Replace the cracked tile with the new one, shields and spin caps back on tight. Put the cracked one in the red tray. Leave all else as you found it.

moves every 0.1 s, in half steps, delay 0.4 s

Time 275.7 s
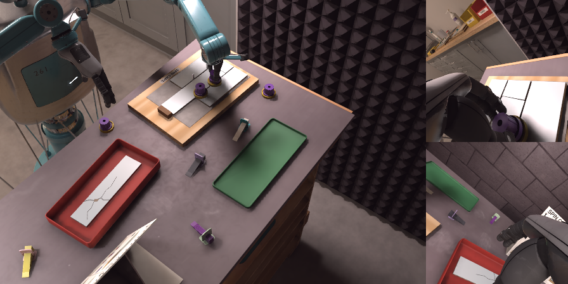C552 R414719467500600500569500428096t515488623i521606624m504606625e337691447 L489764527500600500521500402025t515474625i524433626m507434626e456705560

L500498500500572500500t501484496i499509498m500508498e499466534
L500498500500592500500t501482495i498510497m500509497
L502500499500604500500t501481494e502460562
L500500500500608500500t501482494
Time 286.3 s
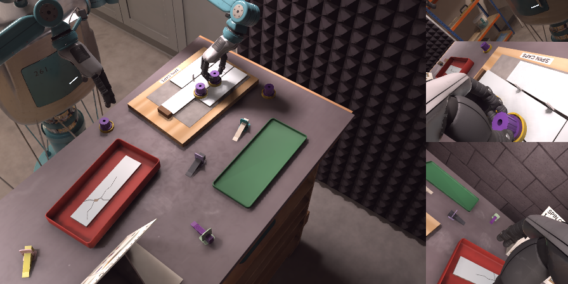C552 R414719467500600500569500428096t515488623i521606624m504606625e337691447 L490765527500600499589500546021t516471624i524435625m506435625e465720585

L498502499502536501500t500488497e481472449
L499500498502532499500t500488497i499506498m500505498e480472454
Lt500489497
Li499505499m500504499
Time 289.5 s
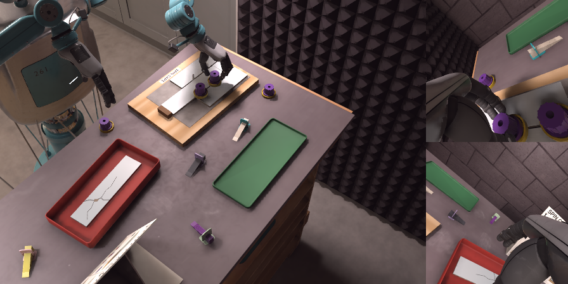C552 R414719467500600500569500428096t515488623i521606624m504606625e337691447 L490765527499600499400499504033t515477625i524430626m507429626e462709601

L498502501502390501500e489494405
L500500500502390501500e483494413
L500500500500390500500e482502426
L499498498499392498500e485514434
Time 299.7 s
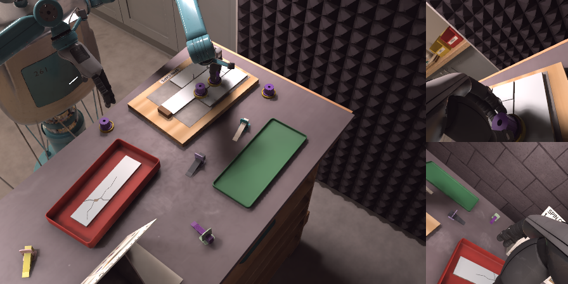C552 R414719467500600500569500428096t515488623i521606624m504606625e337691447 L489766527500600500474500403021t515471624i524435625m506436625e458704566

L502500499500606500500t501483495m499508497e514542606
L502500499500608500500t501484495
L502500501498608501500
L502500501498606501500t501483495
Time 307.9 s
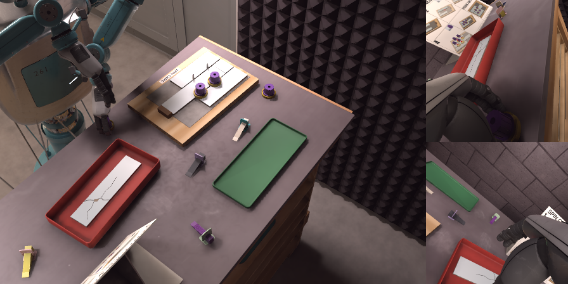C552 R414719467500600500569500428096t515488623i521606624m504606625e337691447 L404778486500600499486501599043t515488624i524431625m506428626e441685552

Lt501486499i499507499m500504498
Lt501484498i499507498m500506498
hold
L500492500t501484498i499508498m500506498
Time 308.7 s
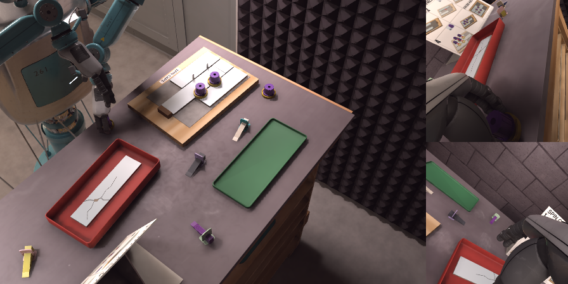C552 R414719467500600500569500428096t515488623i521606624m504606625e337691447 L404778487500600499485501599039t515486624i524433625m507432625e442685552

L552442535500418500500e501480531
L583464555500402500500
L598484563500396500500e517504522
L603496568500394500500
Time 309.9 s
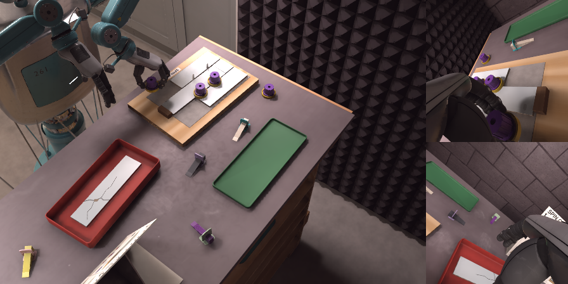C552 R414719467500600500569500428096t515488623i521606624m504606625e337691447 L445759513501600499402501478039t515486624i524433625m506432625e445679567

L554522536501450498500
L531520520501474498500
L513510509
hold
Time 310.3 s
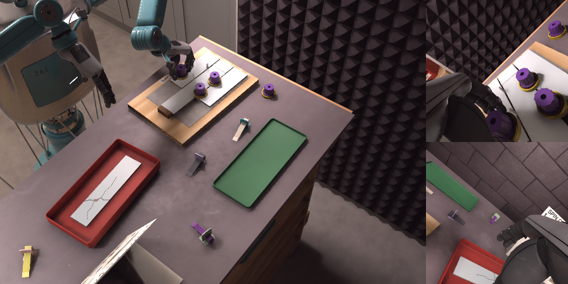C552 R414719467500600500569500428096t515488623i521606624m504606625e337691447 L466760526500600501442500419039t515486624i524433625m506432625e450684571

hold
L503502503
L506504507
L504506507
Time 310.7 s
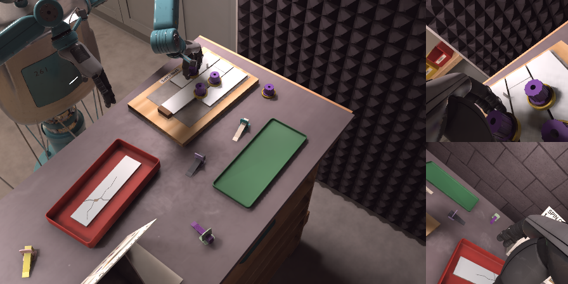C552 R414719467500600500569500428096t515488623i521606624m504606625e337691447 L472763530501600501457501410039t515486624i524433625m506432625e453687572

L501508504
L500510500
L500512500
L500516500
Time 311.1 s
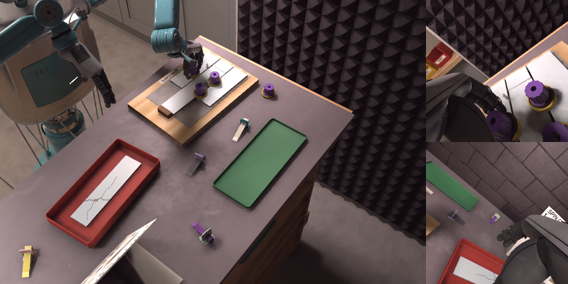C552 R414719467500600500569500428096t515488623i521606624m504606625e337691447 L473763531501600501457502410039t515486624i524433625m506432625e453688573

L500520500
L500520500
L500520500
L500516500e509516502
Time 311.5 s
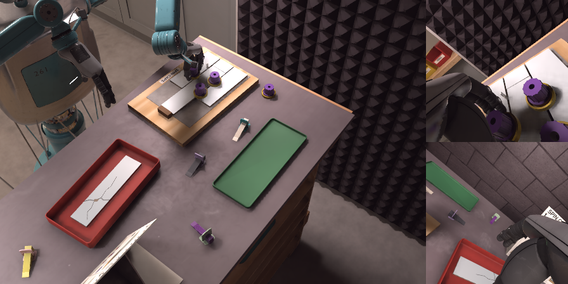C552 R414719467500600500569500428096t515488623i521606624m504606625e337691447 L473766531501600501457502410039t515486624i524433625m506432625e454689572

L500510500e511520503
Le507512504
hold
hold
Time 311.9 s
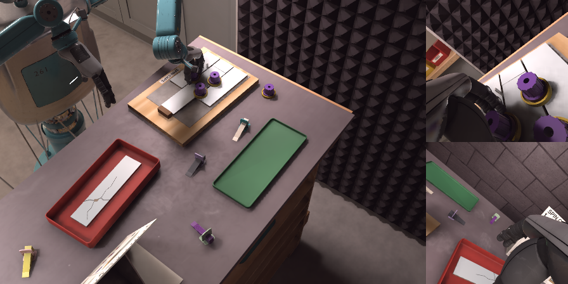C552 R414719467500600500569500428096t515488623i521606624m504606625e337691447 L473770531501600501456502410039t515486624i524433625m506432625e454690571

L500502500
Lt502489499i499506499m500505499
L500500500t501496500i500502500m500502500
Lt500501500i500499500m500499500
L500496500t500501500
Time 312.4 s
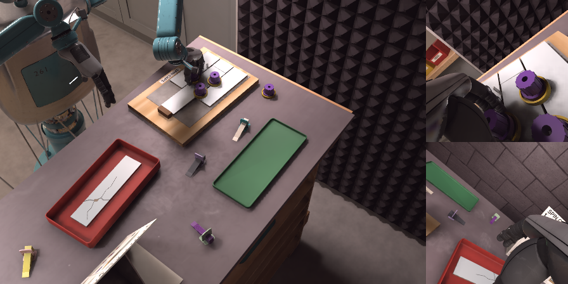C552 R414719467500600500569500428096t515488623i521606624m504606625e337691447 L473770531501600501457501410039t515486624i524433625m506432625e456693572

L499492498t500502500i500498500m500498500
L497484497t500502500i500498500m500498500
L497476497499498502500t500505500i500493500m500493500
L496474495i500489500m500490500
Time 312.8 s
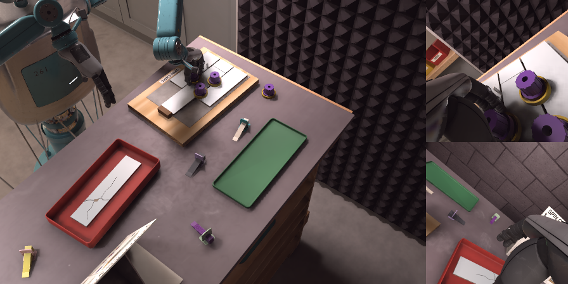C552 R414719467500600500569500428096t515488623i521606624m504606625e337691447 L473770531501600501456501410042t515487624i524431626m507430625e456693572

L499476496498500501500t500501500
L499484496t500497500m500495500
Lt500496500
hold
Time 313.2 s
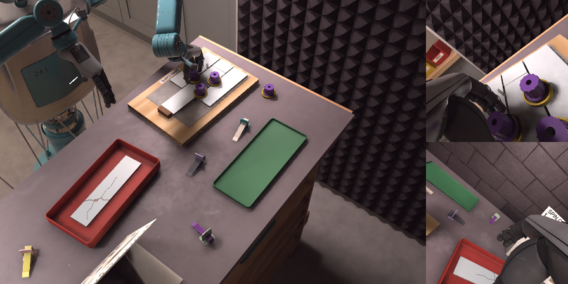C552 R414719467500600500569500428096t515488623i521606624m504606625e337691447 L472766531500600501457500410050t515491624i524426626m507426625e455692573

hold
Lt500494500i500506500m500506500
Lt500489500i500511500m500512500
Lt500488500i500512500m500512500
Lt500489500i499512500m500512500
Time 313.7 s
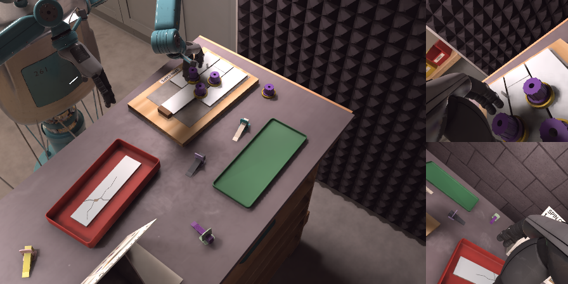C552 R414719467500600500569500428096t515488623i521606624m504606625e337691447 L472764530500600500457500410055t515489624i524419626m507419625e455690573

Lt500490500i499506500m500506500
Lt500497500i500504500m500504500
Lt500501500
Lt501491497i499508498m499507497
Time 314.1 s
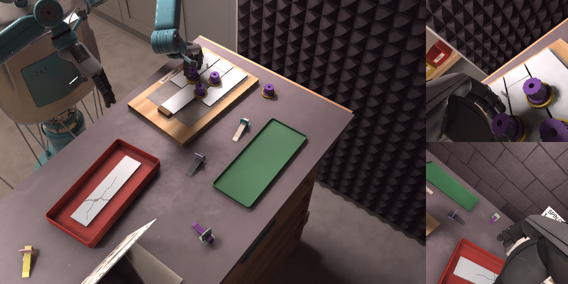C552 R414719467500600500569500428096t515488623i521606624m504606625e337691447 L472764530500600500457500410033t515478624i524430626m507430626e455690573

Lt502480493i498512496m499511495
Lt502478493i498512496m499511495
L500500500500516500500
L500500500500542500500t501486497i499508498m500508498
L500500500500570500500t501487497m500507498
L500500500501592502500t501487497e514508569
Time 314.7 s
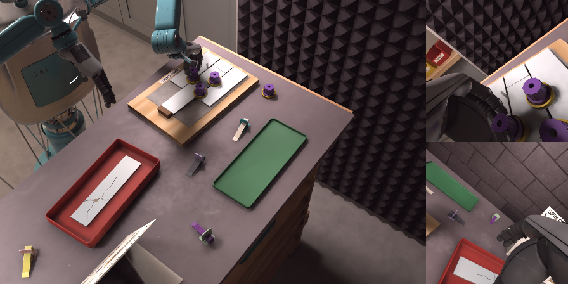C552 R414719467500600500569500428096t515488623i521606624m504606625e337691447 L472764530500600500457500410021t515472624i524436625m506436625e455690573

L500500500501604502500t500488497i499507498m500506498e525534591
L500500500498608501500e525554605
L500502500498608501500e519570613
L500500500500606500500
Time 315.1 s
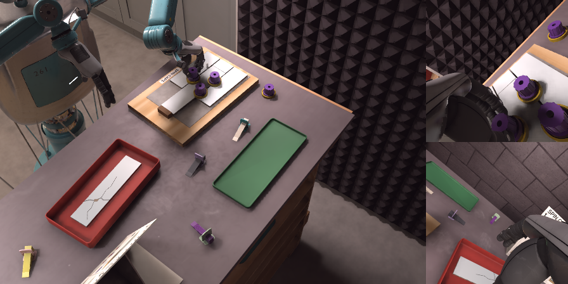C552 R414719467500600500569500428096t515488623i521606624m504606625e337691447 L472764530500600500420500440022t516473624i524436626m506436625e456690582

L501500502500606500500t499489497m501505498
L501500502500608500500t499490497i499506498
L501500502500606500500
L500500500501600502500
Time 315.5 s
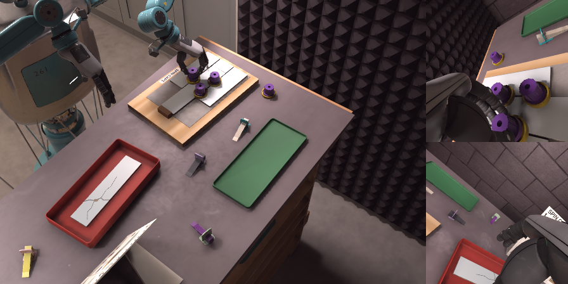C552 R414719467500600500569500428096t515488623i521606624m504606625e337692447 L472764530499600500400499506022t516473624i524437626m506436625e460700599

L500500500501594502500t499487497i498508498m499506498
L501500502499592502500t500485496i498509497m499507497
L501500502499590502500t500484496
L502500499501592502500t499486496
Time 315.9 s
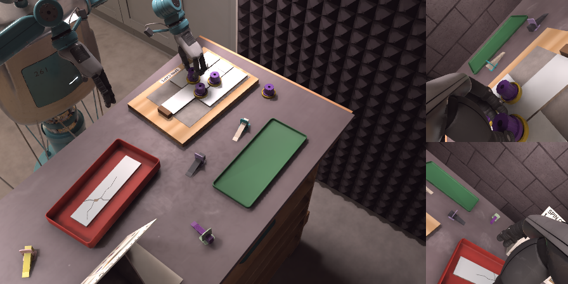C552 R414719467500600500569500428096t515488623i521606624m504606625e337692447 L472764530500600501440499580022t516473624i524436625m507436625e457715623

L502500499501594502500
L500500500501596502500
L500500500501602502500
L502500499501608502500
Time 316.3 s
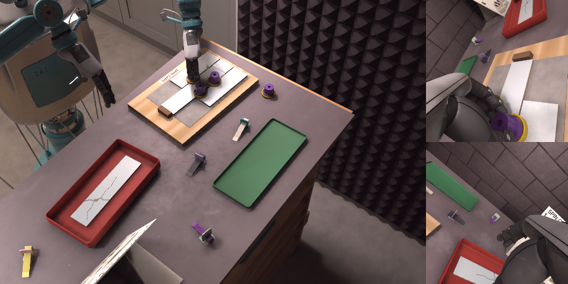C552 R414719467500600500569500428096t515488623i521606624m504606625e337692447 L472764530501600500495500600021t516472624i524436625m506436625e456717625

L502500499503610503500
L500500500502608501500
L499500498502608501500e511490395
L499500498502610501500
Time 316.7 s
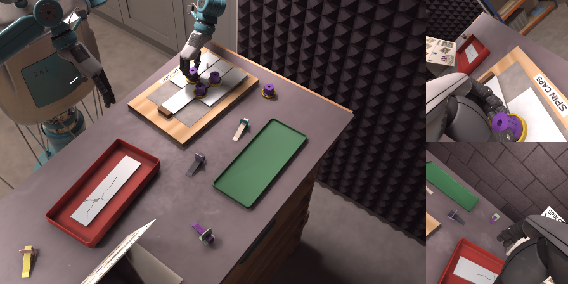C552 R414719467500600500569500428096t515488623i521606624m504606625e337692447 L472764530501600500563500578021t516472624i524436625m506436625e460716614

L499500498502610501500e497486403
L499498498502608501500
L499498498502608499500t499485496i498511497m500509497e488476431
L500498500502584499500e488470451
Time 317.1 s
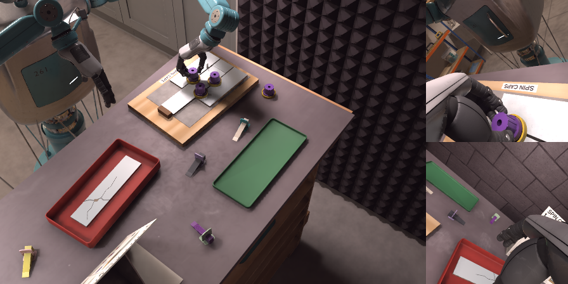C552 R414719467500600500569500428096t515488623i521606624m504606625e337691447 L472764530501600499600499509021t515472624i524436625m506436625e465715593

L500498500504542499500
L499498498i499510497m500508497
Lt500486496i499509497
L499498498500500500500t500487497i499508498m500507498
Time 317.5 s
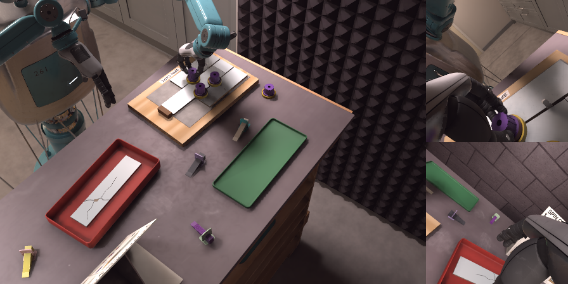C552 R414719467500600500569500428096t515488623i521606624m504606625e337691447 L472764530500600499577499436021t515472624i524436625m506436625e463712577

Lt500488497
Lt499489497m500506498
L500498500500498500500t500494499i499504499m500503499
L500500500500494500500t500500499i500501500m500501500
L499500498500486500500t500501500i500499500m500499500
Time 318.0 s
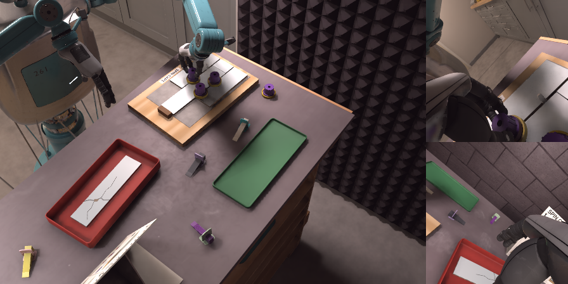C552 R414719467500600500569500428096t515488623i521606624m504606625e337691447 L472764530500600500570500428021t514472624i524436626m506436626e462710574

L499500498500474500500t500501500i500499500m500499500
L500500500500448500500t500502500i500498499m500498499e504498520
L500500500500418500500t500502500i500498499m500498499
L500500500500398500500t500503500i500496500m500497500
L501500502500392500500t500501500i500497500e507502579
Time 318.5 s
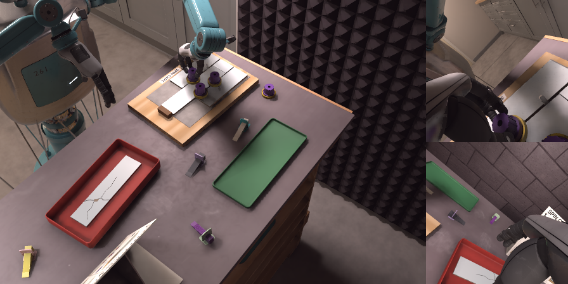C552 R414719467500600500569500428096t515488623i521606624m504606625e337691447 L472764530500600500575500434025t514474624i525435626m506434626e462710574

L501500502500390500500i500497500m500497500
L500498500498390501500t501500500i499499500
Re500500500 L500498500498390499500m500499500e485504606
L501500502499390498500
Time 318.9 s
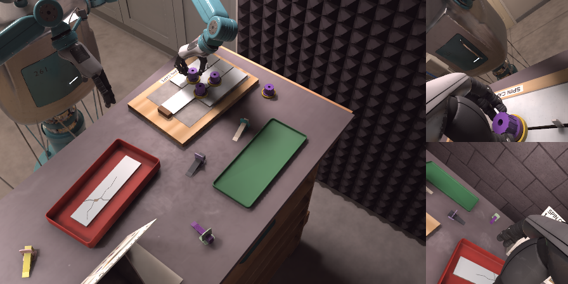C552 R414719467500600500569500428096t515488623i521606624m504606625e337691447 L472764530500600500600500490030t514477624i525431625m506431625e464711583

L498500501498392501500
L498500501498396501500
L498500501498402499500
L500500500498408499500
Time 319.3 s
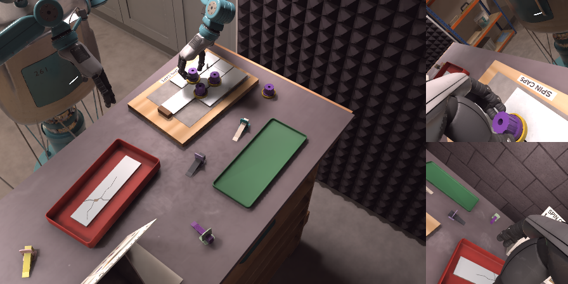C552 R414719467500600500569500428096t515488623i521606624m504606625e337691447 L472764530501600501575499566032t515477624i524430625m506429625e463711603

L500500500498410501500
L499498498500410500500e496512514
L499498498500408500500
L500500500500404500500e514498477
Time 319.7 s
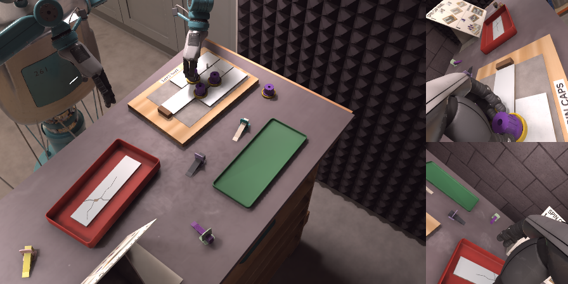C552 R414719467500600500569500428096t515488623i521606624m504606625e337692447 L472764530500600501510499600032t515477624i524430625m506429626e457715621

L500498500499398498500
L500500500499392498500
L501500498499390498500
L501500498500388500500e520452392
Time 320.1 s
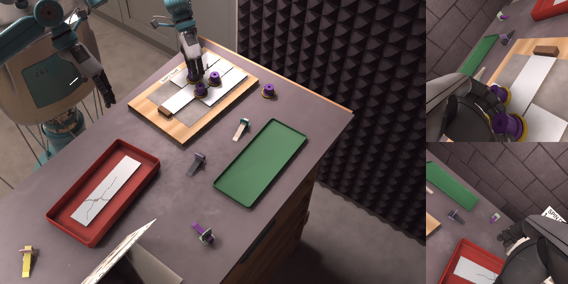C552 R414719467500600500569500428096t515488623i521606624m504606625e337692447 L472764530500600501446499584032t515477624i524430625m506429626e456717624

L502500499500388500500
L500500500502390499500e505466388
L498502501502390499500e495464399
L500500500502390499500e485458406
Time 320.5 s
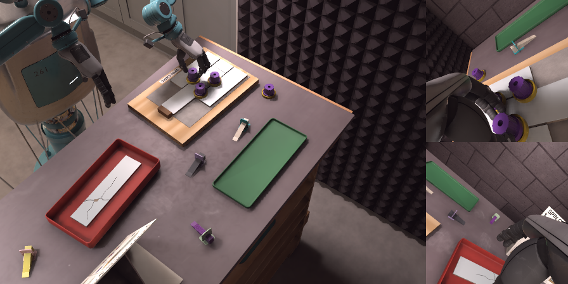C552 R414719467500600500569500428096t515488623i521606624m504606625e337692447 L472764530499600500402499521032t515477624i524430625m506429626e461711610

L500500500502390499500e482466418
L500498500502410499500e481472437
L500500500500452500500
hold
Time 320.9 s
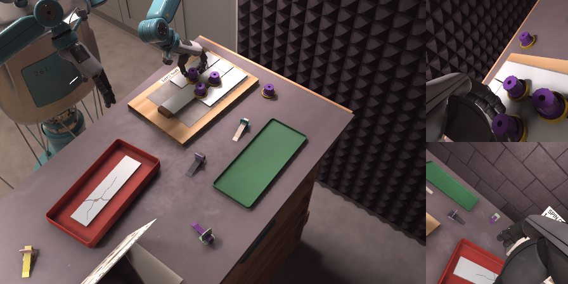C552 R414720467500600500569500428096t515488623i521606624m504606625e337692447 L472765530500600499418500443032t515477624i524430625m506429626e462703588

L498500501
hold
Lt500496501i500505500m500506500
hold
